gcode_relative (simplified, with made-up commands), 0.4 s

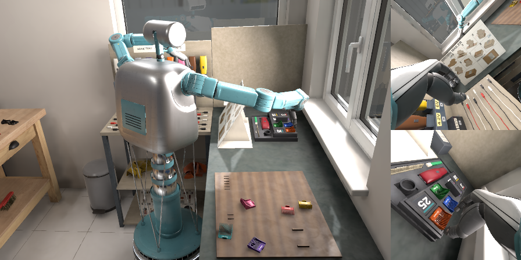R 584 -481 95, 8 -9 -99, 78 62 1, 32, tips 15 14 125, 15 80 126, 6 44 74. L 372 160 353, 0 0 -100, -58 82 0, 30, tips 15 -24 125, 21 -69 125, 4 -69 125. Base. Camera -1002 -1164 878, 67 60 -44, 65 -76 -5

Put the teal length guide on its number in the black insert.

T1 G91 G1 X-44.2 Y30.7 Z20.9 A-1.7 B-1.4 C27.9 S37.2
T1 M100 (thumb) 0.1 -4.2 0.0
T1 M100 (index) 0.0 2.5 0.0
T2 G91 G1 X0.0 Y0.0 Z0.0 A0.0 B0.0 C0.0 S29.9
